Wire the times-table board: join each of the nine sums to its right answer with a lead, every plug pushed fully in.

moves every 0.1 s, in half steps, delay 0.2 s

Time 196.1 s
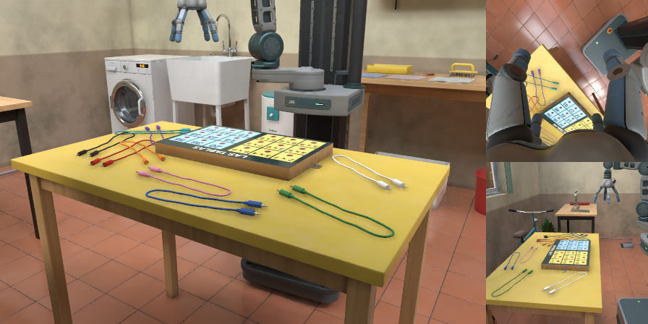C518 R456505646500600500588500453160t500407658i593500658m500593658r407500658e518449679

hold
R500494500
R500480500e500482500
R500464500e500464500
R500452500e500454500
R500452500e500454500
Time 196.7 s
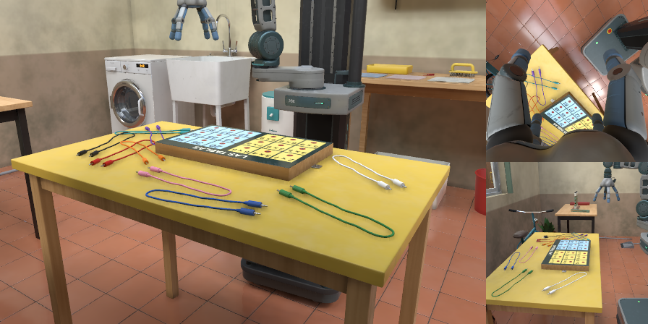C518 R456502646500600500588500453160t500407658i593500658m500593658r407500658e518448679

R500460500e498458502
R500478500e498474502
hold
hold
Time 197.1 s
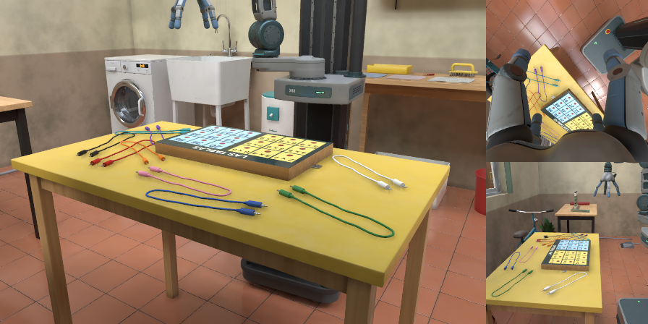C518 R456493646500600500588500453160t500407658i593500658m500593658r407500658e518438679

hold
hold
B501500500
B508500500
B521500500
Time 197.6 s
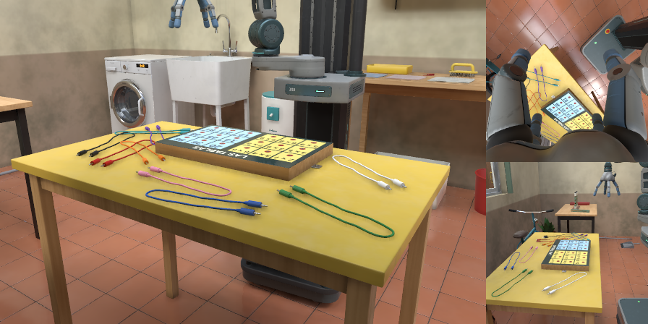C518 R456493646500600500588500453160t500407658i593500658m500593658r407500658e518437680

B535500501
B546500501
B554500502
B558500502
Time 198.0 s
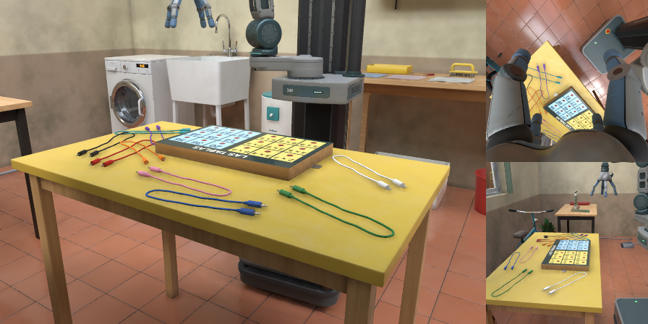C518 R452493639500600500588500453160t500407658i593500658m500593658r407500658e514437672

B559500502
B556500501
B549500501
B539500501
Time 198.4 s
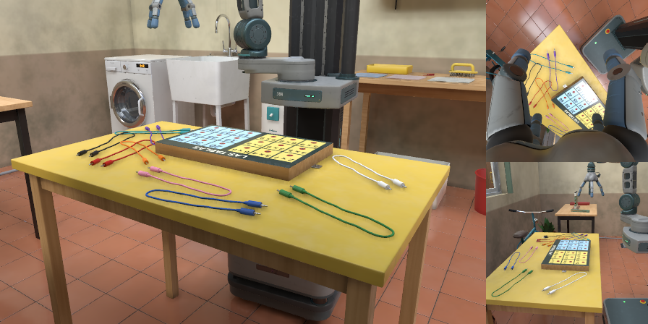C518 R440493616500600500589500454160t500407658i593500658m500593658r407500658e502437650

B527500500
B513500500
R502498504
hold
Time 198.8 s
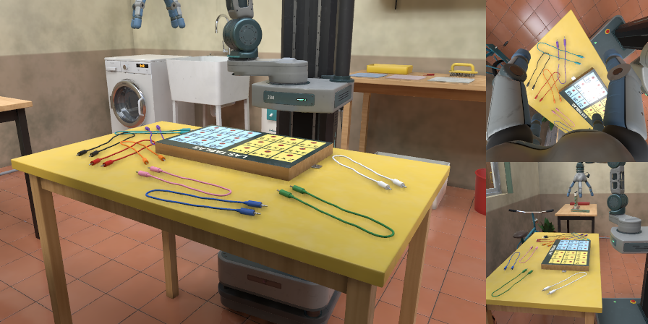C518 R432493599500600500589500454160t500407658i593500658m500593658r407500658e494437633

hold
hold
hold
hold
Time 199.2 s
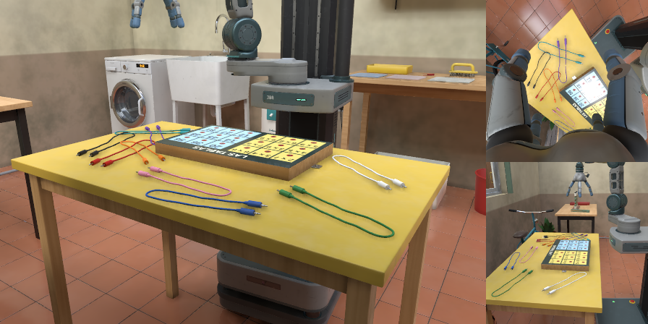C518 R432493599500600500589500454160t500407658i593500658m500593658r407500658e494437633

hold
R497504492t500502500i498500500m500498500r502500500e489502517
R503510480t500512500i488500500m500488500r512500500e482506527
R509526457500498500500e483508511
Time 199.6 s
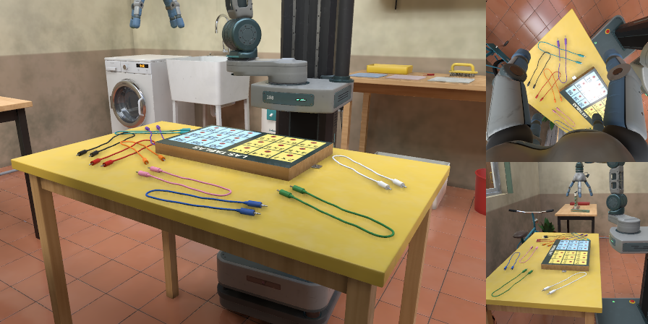C518 R432493599500600500589500454160t500407658i593500658m500593658r407500658e494437633

R514540433500496500500t500511500i489500500m500489500r511500500e487506485
R516554411500494502500t500511499i490500499m500490499r510500499e483506463
R517568393t500511500i489500500m500489500r511500500
R518578383500496500500t500511500i489500500m500489500r511500500
